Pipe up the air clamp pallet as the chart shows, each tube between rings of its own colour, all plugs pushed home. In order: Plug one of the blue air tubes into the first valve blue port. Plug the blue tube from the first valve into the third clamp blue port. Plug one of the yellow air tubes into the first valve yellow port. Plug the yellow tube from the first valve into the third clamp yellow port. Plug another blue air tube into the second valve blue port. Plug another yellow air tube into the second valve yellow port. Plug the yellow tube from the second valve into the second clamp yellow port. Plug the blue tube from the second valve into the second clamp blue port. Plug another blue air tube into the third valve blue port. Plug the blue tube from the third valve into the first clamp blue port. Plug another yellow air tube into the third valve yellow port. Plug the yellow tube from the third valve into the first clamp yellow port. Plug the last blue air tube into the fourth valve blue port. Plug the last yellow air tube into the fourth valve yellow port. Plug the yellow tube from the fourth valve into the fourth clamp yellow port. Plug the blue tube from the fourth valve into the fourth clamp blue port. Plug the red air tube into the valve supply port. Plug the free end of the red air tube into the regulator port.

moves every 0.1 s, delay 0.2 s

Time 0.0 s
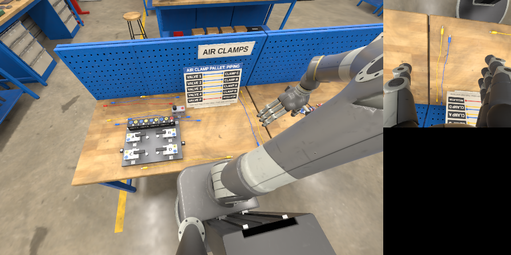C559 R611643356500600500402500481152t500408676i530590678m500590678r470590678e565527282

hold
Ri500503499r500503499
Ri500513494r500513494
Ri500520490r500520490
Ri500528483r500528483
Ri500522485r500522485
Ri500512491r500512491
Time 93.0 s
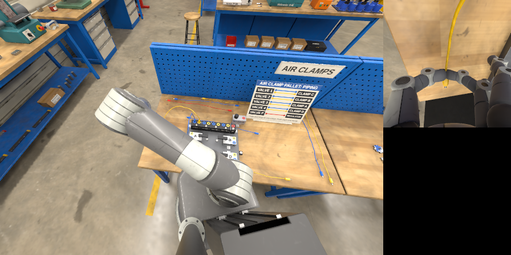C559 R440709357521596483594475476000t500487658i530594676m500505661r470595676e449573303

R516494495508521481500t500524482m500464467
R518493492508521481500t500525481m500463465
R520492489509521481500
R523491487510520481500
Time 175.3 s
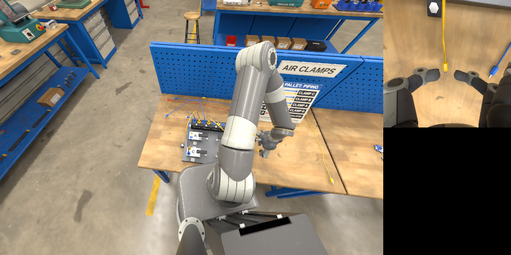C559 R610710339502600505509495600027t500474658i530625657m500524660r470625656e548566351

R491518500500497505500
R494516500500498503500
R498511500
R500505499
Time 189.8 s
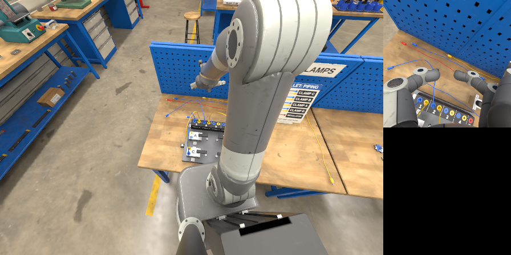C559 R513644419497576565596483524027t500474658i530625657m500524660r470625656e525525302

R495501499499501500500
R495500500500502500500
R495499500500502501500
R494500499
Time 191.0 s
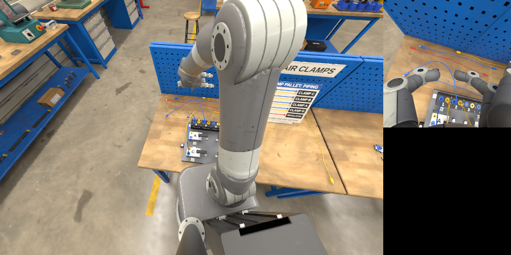C559 R490645417507582557600491501027t500474658i530625657m500524660r470625656e516528307

R444521494488518505500
R450530495486517506500
R454538495485518507500
R463546497485518507500
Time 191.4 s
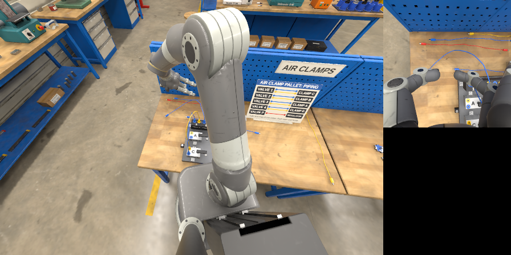C559 R465654414514592537596496474027t500474658i530625657m500524660r470625656e504538321

R473552499484518508500
R481556501484518509500
R487558503485517510500e501548543
R492559505486516510500e508550541
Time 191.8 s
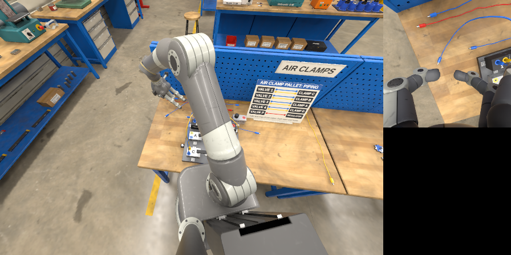C559 R451677412511599510585496448027t500474658i530625657m500524660r470625656e495557339

R497558506487516510500
R499551505490514510500
R500541504493511509500
R501530503495508507500
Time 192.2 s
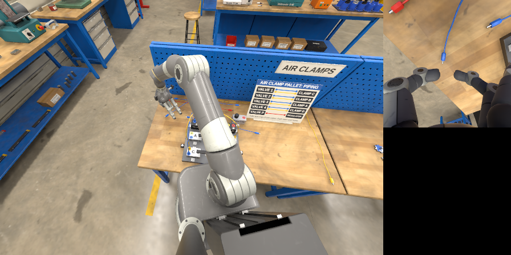C559 R448702413497599488571494430027t500474658i530625657m500524660r470625656e498578354

R502522503496506505500
R502512502
R502504501500501501500
hold
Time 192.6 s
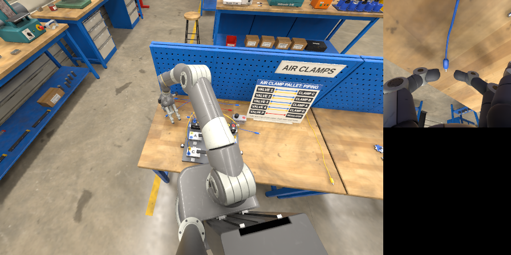C559 R447712414488598482564494424027t500474658i530625657m500524660r470625656e500588359

hold
hold
R500500500
R501503501500499500500
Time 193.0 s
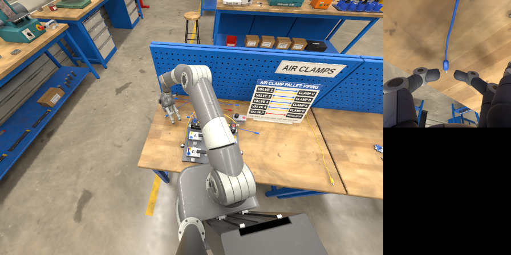C559 R448712414488598483564494423027t500474658i530625657m500524660r470625656e501588359

R503509503500498500500
R505514505500497500500
R507518506500497500500
R506517505
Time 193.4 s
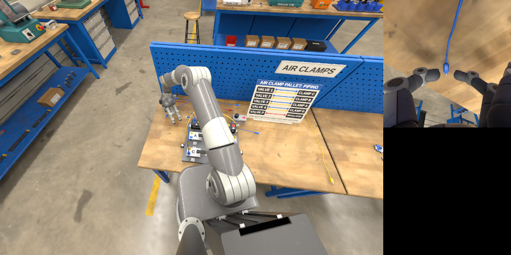C559 R449716416489598482566494425027t500474658i530625657m500524660r470625656e501591360

R503514502
R501507501501500500500
R500503500
Rt500500501
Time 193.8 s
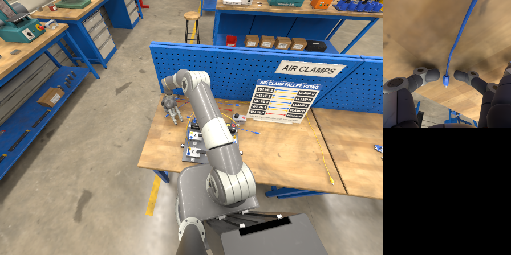C559 R450721417489598483567495426026t500474657i530625657m500524660r470625656e501596361

hold
Rt500503501m500495500
Rt500504501
Rm500495500
Rt500503501m500495500
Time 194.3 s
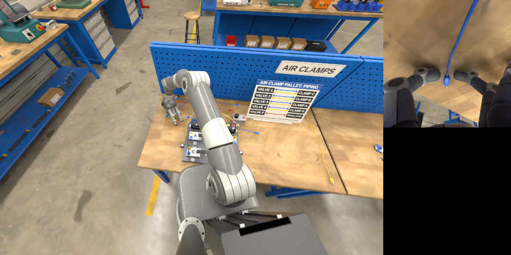C559 R450721418489598483567495426021t500476657i530625657m500520660r470625656e501596361

Rt500503501m500495500
Rm500495500
Rt500503500m500495500
Rt500504500m500495500
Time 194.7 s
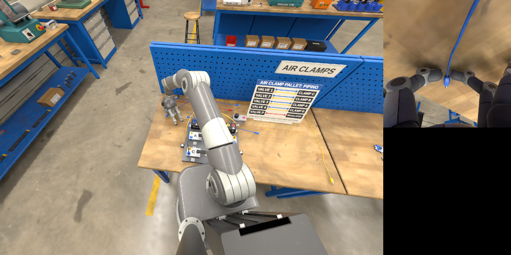C559 R450721418489598484567496426012t500480658i530625657m500515660r470625656e501596361

Rm500495500
Rt500504501m500495500
Rt500504501m500495500
Rt500504501m500495500
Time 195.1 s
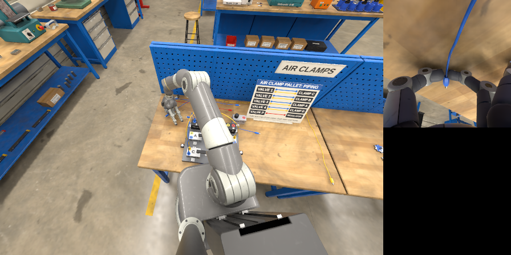C559 R450721418489598483567495426003t500483657i530625657m500509660r470625656e501596361

Rt500504501m500495500
Rt500505500
Rt500500499m500498499
Rt500510494i500498502m500483489r500496503
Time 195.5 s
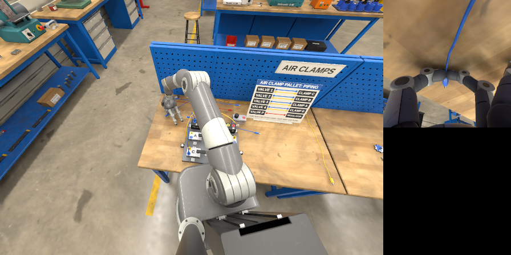C559 R450721418489598483567495426000t500486658i530625657m500507661r470625656e500596361

Rt500518487i500494505m500470476r500494505
R500502499t500525482i500491508m500463466r500493506
Ri500492507r500492506
Ri500492506r500492506
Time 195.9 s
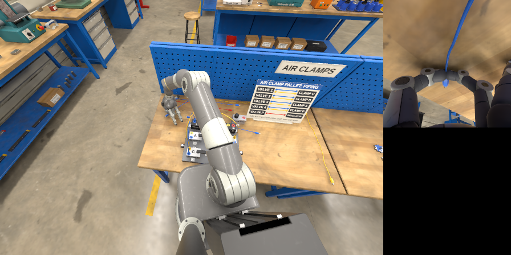C559 R450722417489598483567495426000t500488657i530620661m500505660r470620661e501596361

Ri500491507r500492505
R499502499i500491507m500464467r500492505
R499499500i500492506r500492505e506498501
R499493500i500492506r500493504
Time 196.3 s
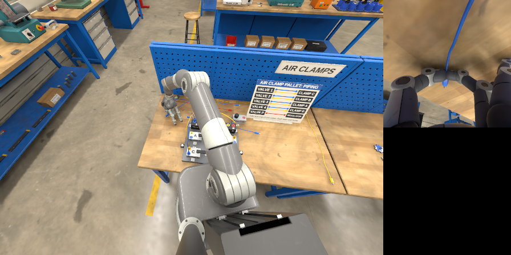C559 R450721417490598482567494426000t500488657i530616664m500505660r470610667e500596361

R499485500r500493504
R499477500r500493504
R500475500t500521486i500497502m500467472r500494504
R501480500t500518488i500495503m500471477r500491504
